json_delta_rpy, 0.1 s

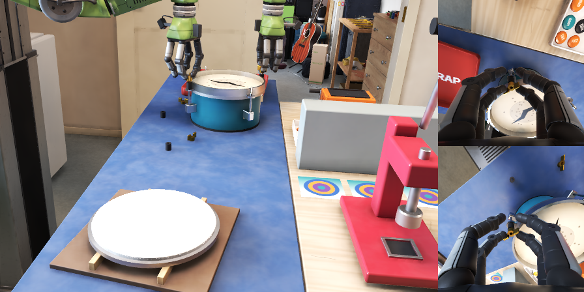R 450 -63 152, 1 0 -100, 50 87 0, 15, tips 18 -16 147, 18 15 146, -18 16 147, -18 -16 147. L 682 76 152, 0 0 -100, 22 -97 0, 15, tips 19 15 147, 18 -16 147, -18 -16 146, -18 16 147. Base. Camera 630 -1253 459, -6 92 -40, 100 8 4

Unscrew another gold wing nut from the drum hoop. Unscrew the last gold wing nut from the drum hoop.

{"right": {"position": {"x": -0.9, "y": -3.5, "z": -0.4}, "rotation": {"roll": -0.2, "pitch": -0.2, "yaw": 11.4}}, "left": {"position": {"x": -1.5, "y": 1.9, "z": -0.1}, "rotation": {"roll": 0.0, "pitch": 0.0, "yaw": 7.7}}}
